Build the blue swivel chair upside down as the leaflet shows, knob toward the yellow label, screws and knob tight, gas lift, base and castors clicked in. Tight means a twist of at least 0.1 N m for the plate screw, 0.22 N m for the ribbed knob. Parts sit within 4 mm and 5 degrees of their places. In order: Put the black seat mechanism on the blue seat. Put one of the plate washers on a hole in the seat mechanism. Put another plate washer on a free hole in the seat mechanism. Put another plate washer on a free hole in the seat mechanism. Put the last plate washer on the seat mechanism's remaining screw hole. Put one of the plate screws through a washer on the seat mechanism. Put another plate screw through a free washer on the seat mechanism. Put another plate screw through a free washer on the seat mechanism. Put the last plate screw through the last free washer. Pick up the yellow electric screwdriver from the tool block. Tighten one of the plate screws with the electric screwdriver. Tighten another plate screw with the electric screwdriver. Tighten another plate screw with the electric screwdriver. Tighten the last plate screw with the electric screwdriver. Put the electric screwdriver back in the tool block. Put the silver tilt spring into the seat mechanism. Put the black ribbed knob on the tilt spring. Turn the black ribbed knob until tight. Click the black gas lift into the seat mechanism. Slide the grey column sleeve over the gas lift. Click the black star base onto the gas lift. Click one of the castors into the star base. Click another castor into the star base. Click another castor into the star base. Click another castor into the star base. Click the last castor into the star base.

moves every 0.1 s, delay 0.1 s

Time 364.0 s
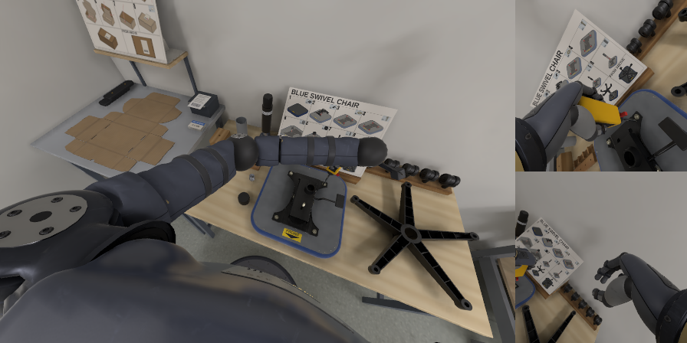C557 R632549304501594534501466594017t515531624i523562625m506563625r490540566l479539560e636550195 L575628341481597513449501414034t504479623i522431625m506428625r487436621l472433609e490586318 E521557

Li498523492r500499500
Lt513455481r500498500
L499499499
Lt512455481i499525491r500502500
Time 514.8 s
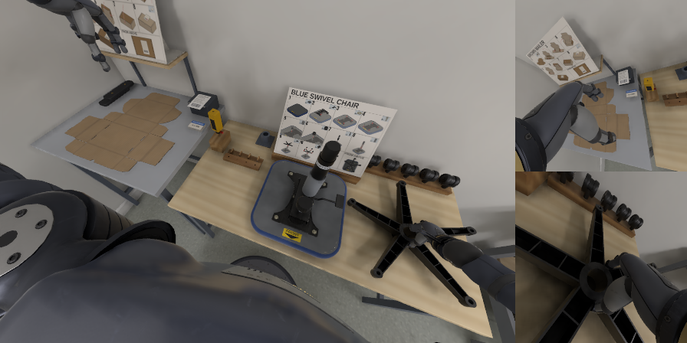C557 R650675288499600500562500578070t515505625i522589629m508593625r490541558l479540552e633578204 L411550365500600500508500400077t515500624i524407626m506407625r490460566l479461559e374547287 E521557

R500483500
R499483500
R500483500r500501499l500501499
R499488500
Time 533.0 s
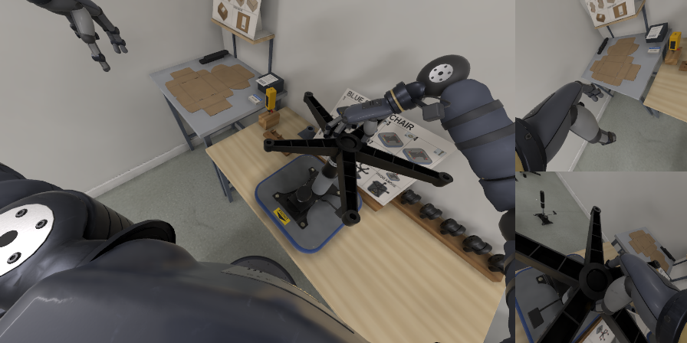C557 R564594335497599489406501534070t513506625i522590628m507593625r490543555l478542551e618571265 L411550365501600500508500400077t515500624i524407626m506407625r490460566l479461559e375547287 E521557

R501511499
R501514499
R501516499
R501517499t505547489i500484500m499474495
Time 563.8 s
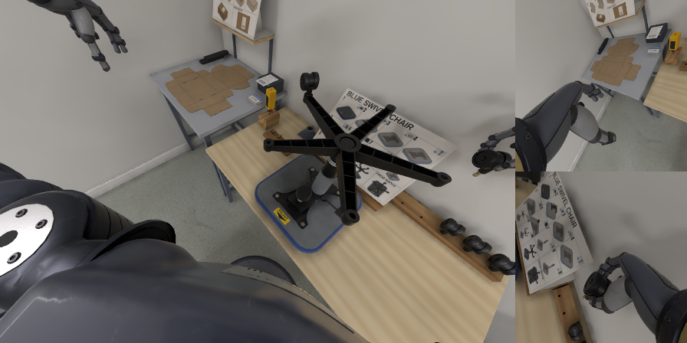C557 R663592323500600500516500599046t515515624i523576625m506576626r490542556l478542551e637561224 L411549365500600500508500400077t515500624i524407626m506407625r490460566l479461559e375547287 E521557

R469468529500496500500
R467470531500497500500
R465473532
R463477533500499500500
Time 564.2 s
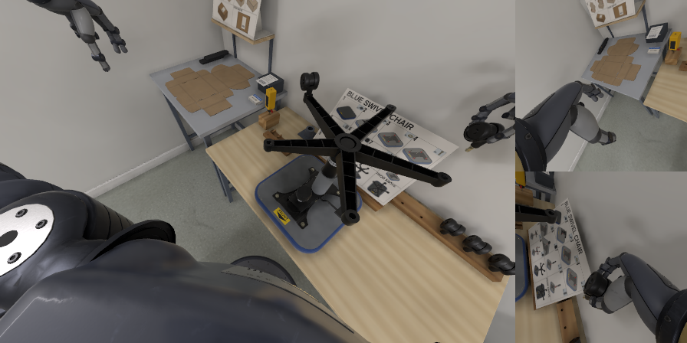C557 R649578336500600500509500600046t515515624i523576625m506576626r490542556l478542551e635558237 L411550365500600500508500400077t515500624i524407626m506407625r490460566l479461559e375547287 E521557

R461480533500499500500
R460482533
R459485533e485489532
R458487532e483488533
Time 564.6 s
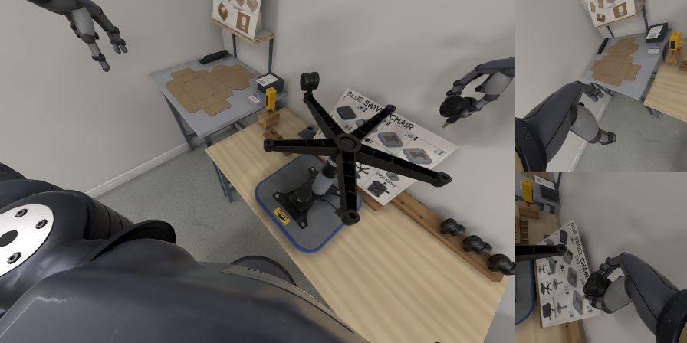C557 R632570350500600500508500600046t515515624i523576625m506576626r490542556l478542551e630554252 L411550365500600500508500400077t515500624i524407626m506407625r490460566l479461559e375547287 E521557

R459489532500501500500e481490531
R460493531
R464498527501502500500
R471501521501502500500
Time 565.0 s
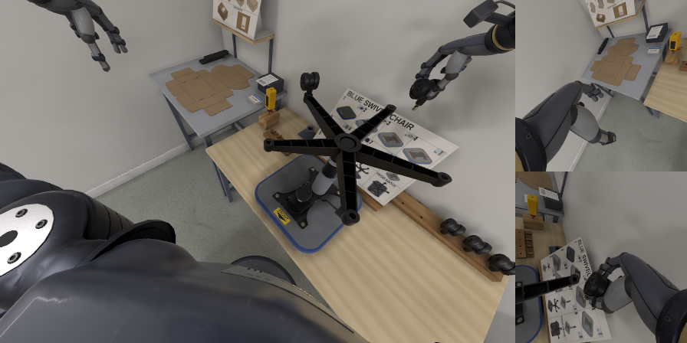C557 R614566364500600500509501600046t515515624i523576625m506576626r490542556l478542551e622550265 L411550365500600500508500400077t515500624i524407626m506407625r490460566l479461559e375547287 E521557

R481504514500502500500
R490505508
R496504503
hold
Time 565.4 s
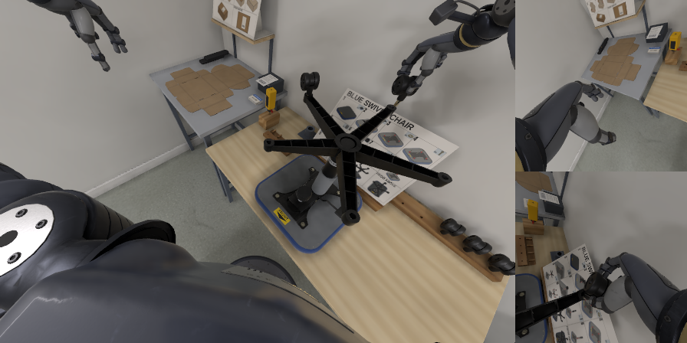C557 R607568369500600500512500599046t515515624i523576625m506576626r490542556l478542551e616550272 L411550365501600500508500400077t515500624i524407626m506407625r490460566l479461559e375547287 E521557

hold
hold
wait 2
R500500501501500499500
R500501503
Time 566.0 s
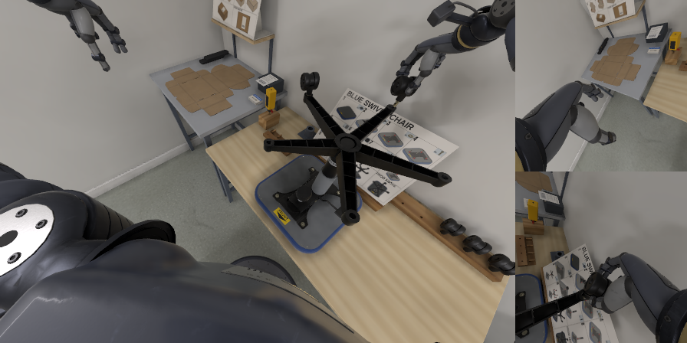C557 R607568369500600500511500599046t515515624i523576625m506576626r490542556l478542551e616550272 L411550365501600500508500400077t515500624i524407626m506407625r490460566l479461559e375547287 E521557

R499503503501500499500
R499504503
R500505501
R500505500
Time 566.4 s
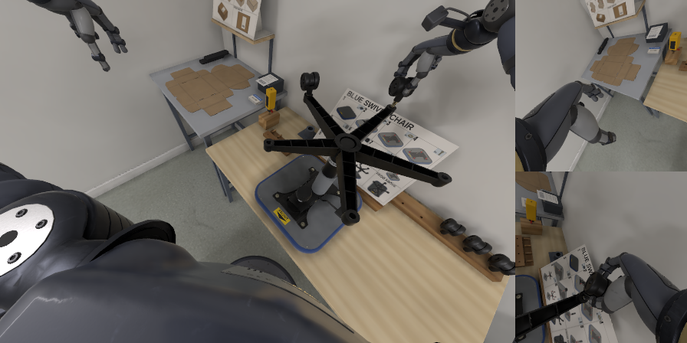C557 R607570371501600501511499599046t515515624i523576625m506576626r490542556l478542551e616551272 L411550365501600500508500400077t515500624i524407626m506407625r490460566l479461559e375547287 E521557

R500504500
R500503500
R500502499
hold
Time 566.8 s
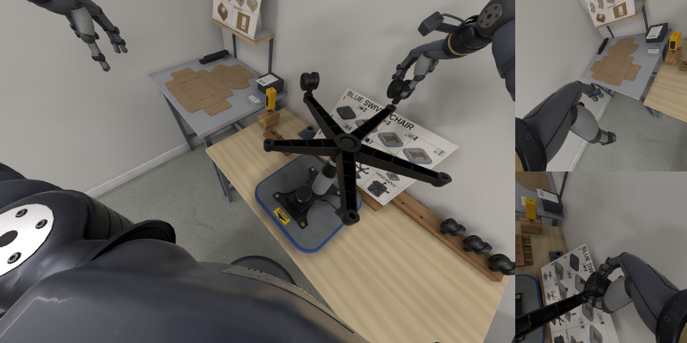C557 R607572371501600501511499599046t515515624i523576625m506576626r490542556l478542551e616552272 L411550365501600500508500400077t515500624i524407626m506407625r490460566l479461559e375547287 E521557

hold
R500504500
R500509500
R500511500
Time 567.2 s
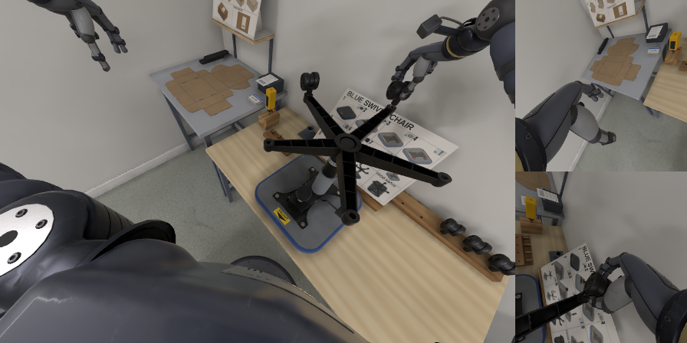C557 R607574371501600501511499599046t515515624i523576625m506576626r490542556l478542551e616552272 L411550365501600500508500400077t515500624i524407626m506407625r490460566l479461559e375547287 E521557

R500509500
R500510499
R500514499
R500517500
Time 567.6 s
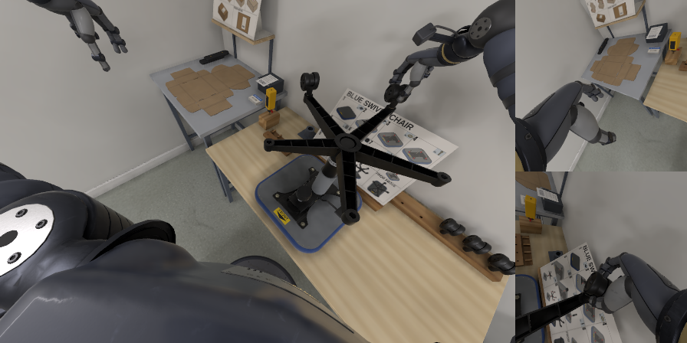C557 R607575371502600503511497599046t515515624i523576625m506576626r490542556l478542551e617554272 L411549365501600500508500400077t515500624i524407626m506407625r490460566l479461559e375547287 E521557

R500519500
R500519500
hold
hold
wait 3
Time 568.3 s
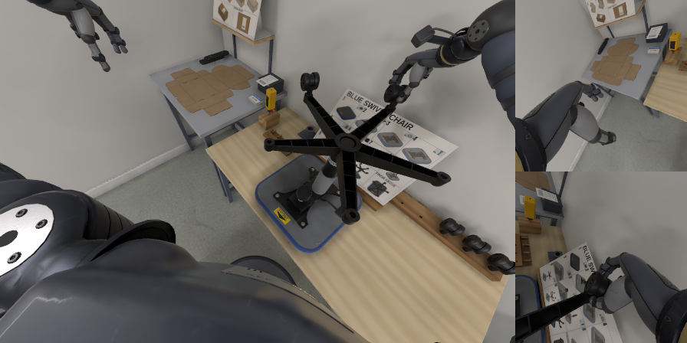C557 R607576372502600503512496599046t514515624i523576625m506576625r490542556l478542551e617555272 L411550365501600500508500400077t515500624i524407626m506407625r490460566l479461559e375547288 E521557

R500514500
R500508500
R500503500
R500498500
R500496500e500494500
